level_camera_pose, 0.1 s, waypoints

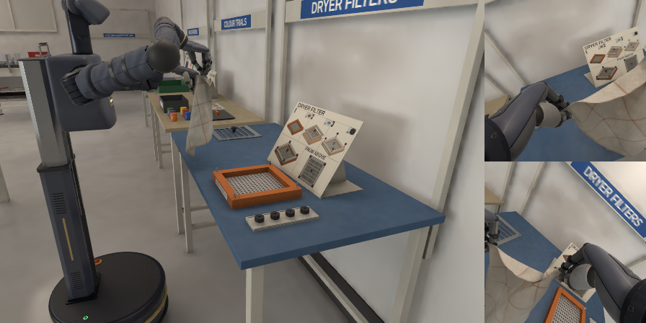R -157 123 1340, 22 97 13, 84 -26 48, 0, tips 14 42 124, 21 53 126, 2 46 125, -12 47 122, -28 49 109. L -219 230 1518, 25 92 -31, -92 13 -37, 0, tips 14 -43 125, 22 -50 126, 4 -52 126, -13 -47 122, -28 -48 110. Base. Camera 1388, 0 36 93, 100 0 0
R461531585522597513584474548000t500500500i500500500m500500500r500500500l500500500 L445558629525592469408513463000t500500500i500500500m500500500r500500500l500500500 B500500500

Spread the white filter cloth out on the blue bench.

R457540581520598510587478544000t505532484i498480491m502492495r500501500 L438553634522597489408517465000t505468484i497519491m500509496
